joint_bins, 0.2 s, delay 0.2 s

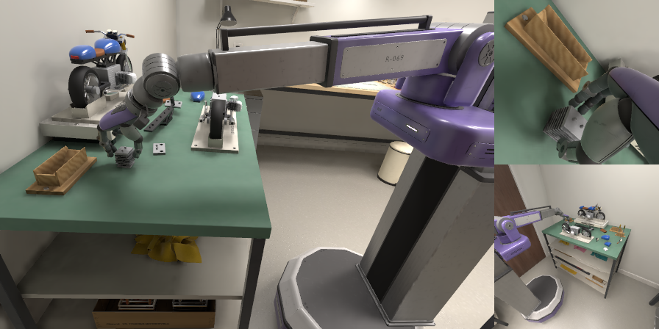R joints -11 81 213 -29 -50 25, 834 78 897, -1 -25 -97, 99 -11 2, 42, tips 15 19 122, 24 76 123, 7 76 123, -8 30 74, -17 31 65. Torso joints 703. Base. Camera 603 656 1201, -11 -87 -48, -99 7 11

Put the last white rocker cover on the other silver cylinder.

128 130 128 128 126 127 116 128 128 128 128 128 128 128 128 128 128 128 128 128 128 130 128 128 128 128
